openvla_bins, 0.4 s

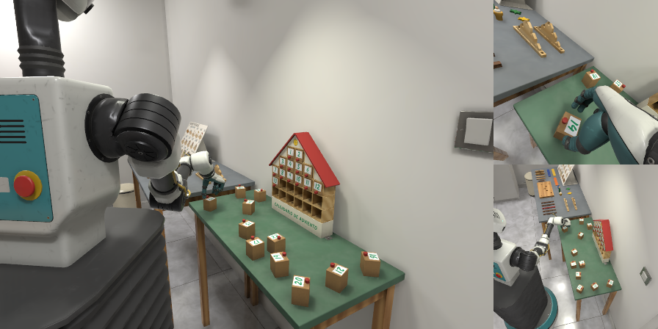R -168 134 1247, -21 90 39, 58 -21 78, 53, tips 14 13 125, 24 80 125, 6 81 125, -10 40 66, -21 39 59. Base. Camera 506, -2 -97 -24

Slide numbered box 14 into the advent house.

128 150 134 128 130 129 115 129 132 128 128 124 128 128 124 128 128 128 128 128 128 128 128 128 128
